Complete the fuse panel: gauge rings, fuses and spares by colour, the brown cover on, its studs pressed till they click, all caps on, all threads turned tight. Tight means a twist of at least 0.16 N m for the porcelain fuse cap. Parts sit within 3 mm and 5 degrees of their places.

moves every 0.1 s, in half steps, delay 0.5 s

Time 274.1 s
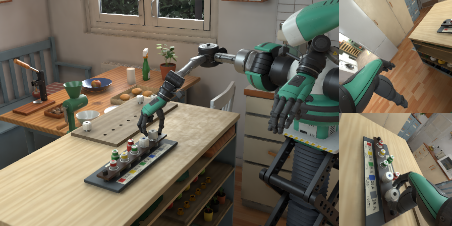C522 R482667613500600500407500464043t515518624i524575625m506576626r490540566l478539560e545613697 L581612505500600500577500564096t515512623i521394624m504394625r487393622l472396602e670601487

R500500500
hold
Rt500505500i500496500m500494499
R500502500
R500504500t500505500i500496500m500494500
Rt500499500i500496500m500495500
R500502500500522500500t500499500i500496500m500501500
R500502500502564499500i500496500
R502502499502592499500t500505499i499499500m500497499l501500499
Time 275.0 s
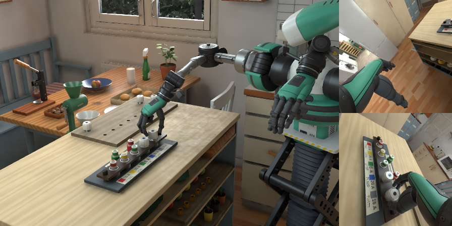C522 R482667613500600500407500464041t515519624i524575625m506574626r490540566l478539560e545613698 L581612505500600500577500564096t515512623i521394624m504394625r487393622l472396602e670601487

R500500500501602502500t501511498i499496499m500493499r500501498l501501498
R501500502501604502500t501516496i499494498m500491497r500500497l501500497e447458415 Le499500498
R501500502502604499500t502517496i499492498m499490497l501500497
R500498500502602499500r500500497
R500498500502602499500r500500497l500500497
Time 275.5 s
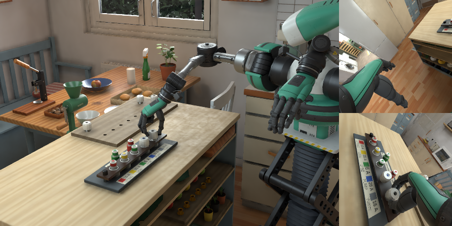C522 R482668613500600500401500486035t515520625i524570625m506571625r490540566l478539560e542611694 L581612505500600500577500564096t515512623i521394624m504394625r487393622l472396602e670601487

R500498500502602499500t501517496e474490419
R501498502503602501500r500500497l500500498
R500498500501602502500l500501498
R501500502500602500500e489506442
R501500502500600500500r499501498l500501498
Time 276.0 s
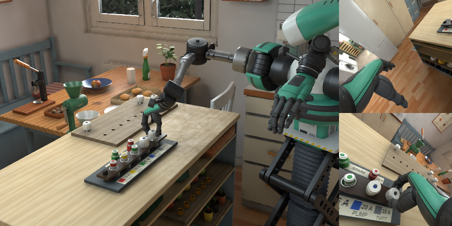C522 R482668613500600499432501573031t515523624i524568625m506569625r491540562l479539556e529603673 L581612505500600500577500564096t515512623i521394624m504394625r487393622l472396602e670601487

R500500500500600500500e496510463
R500500500500602500500
R500498500501602502500r500502499l500501499
R500500500501602502500
R501500502498602501500
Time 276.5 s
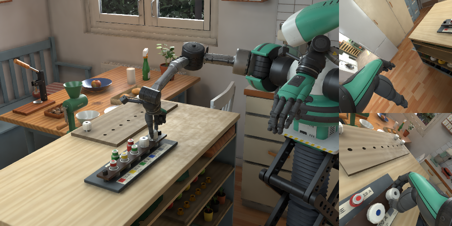C522 R482668613500600500522500598031t514523624i524568625m505569625r491540558l479540553e524603654 L581612505500600500577500564096t515512623i521394624m504394625r487393622l472396602e669601487

R501500502498602501500
R500500500500600500500e511500562
R500500500501600502500
R500500500499602503500
R500500500498602501500
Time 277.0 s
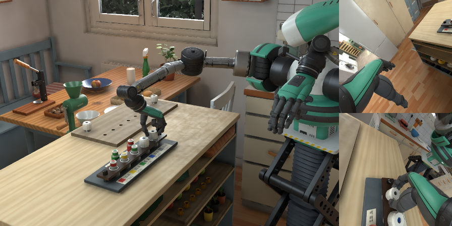C522 R482668613500600501593500537031t515524624i524569625m505569625r490542556l478541551e523607649 L581612505500600500577500564096t515512623i521394624m504394625r487393622l472396602e669601487

R500500500498602501500
R500500500499602503500
R500500500499602503500
R500500500499580503500
R500498500498538501500
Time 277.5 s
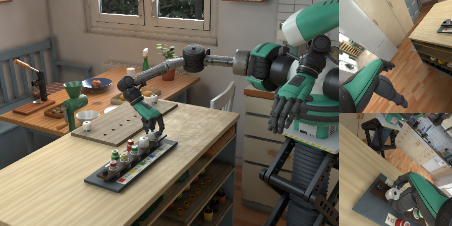C522 R482668613500600501584500445031t515524624i524569625m505569625r490542556l478541551e527608668 L581612505500600500577500564096t515512623i521394624m504394625r487393622l472396602e670601487

R500500500498508501500
hold
hold
R500498500t500508498i499496499m500495498
Rt500499500i500499500m500499500
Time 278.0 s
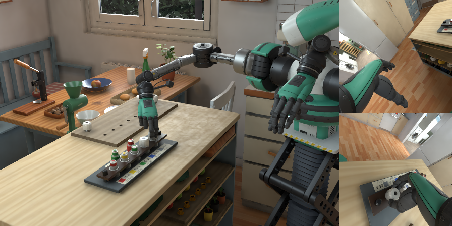C522 R482668613500600500509500400031t515523624i524569625m505569625r490542556l478541551e539611690 L581612505500600500577500564096t515512623i521394624m504394625r487393622l472396602e670601487

R500496500i500501500m500501500
R500496500500494500500t500499500i500502500m500502500
R499496503500456500500t500499500i500502500m500502500
R501496502502416499500t500498500i500503500m500503500
R499496498502398499500t500497500i500505500m500505500r500500503l500500502
R499496498500394500500m501504500r500499504l500499503e449488402
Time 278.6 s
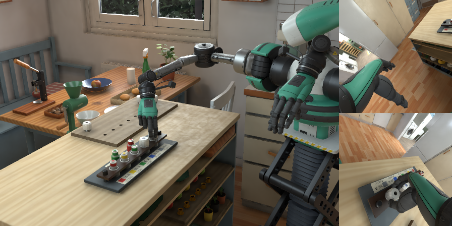C522 R482668613500600500506500400033t515522624i524569625m505570626r490542556l478541551e540611691 L581612505500600500577500564096t515512623i521394624m504394625r487393622l472396602e670601487

R499496498500392500500t500498500m501502500r500497504l501498506
R500494500502392499500r500499505
R502494499502392499500r500500504l500500503
R502496499502394499500r500501503l500500502
R500498500503394501500r500500502l500500502e491484434
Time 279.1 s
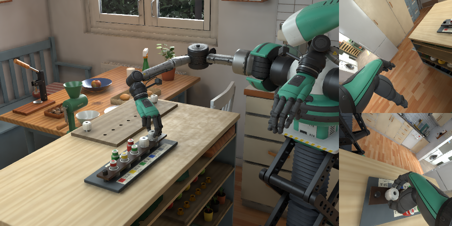C522 R482667613500600500563500422041t515519624i524575625m505575626r490542558l478541552e532610680 L581612505500600500577500564096t515512623i521394624m504394625r487393622l472396602e670601487

R500498500503392501500r500500502
R501496502503392501500e499472473
R501500502503394501500r500500501
R499500503503394501500
R498498501503394501500e505474522
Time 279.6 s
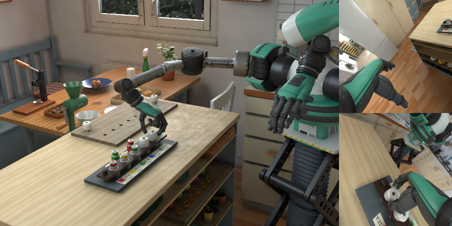C522 R482666613500600498599500511044t515518624i524576625m506576626r490541564l478540558e524609655 L581612505500600500577500564096t515512623i521394624m504394625r487393622l472396602e669601487

R498498501500394500500
R500498500500394500500
R503500501500394500500
R502500499500394500500e519488569
R502500499500394500500
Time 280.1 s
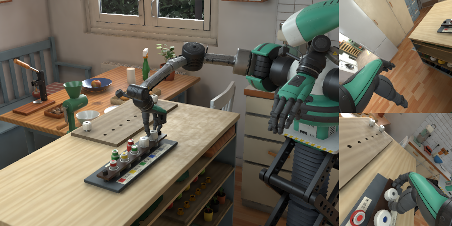C522 R482666613500600500534500594044t515518624i524576625m506576626r490541566l478539559e524601652 L581612505500600500577500564096t515512623i521394624m504394625r487393622l472396602e670601487

R502502499500394500500e527534592
R502504499500394500500
R499504503498394501500
R501504502497394499500
R501504502497396499500
